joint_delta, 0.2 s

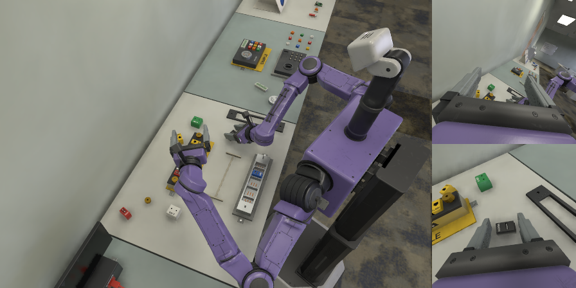R joints 88 12 66 107 -4 100 82, 512 26 42, 80 -1 -60, -1 -100 1, 57. L joints 152 122 54 128 109 55 -41, 455 325 361, 71 -70 -7, -68 -71 19, 94. Torso joints 752. Base. Camera -42 752 1178, 40 -44 -80, -74 -67 1

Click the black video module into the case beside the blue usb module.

R498502500501497497505471
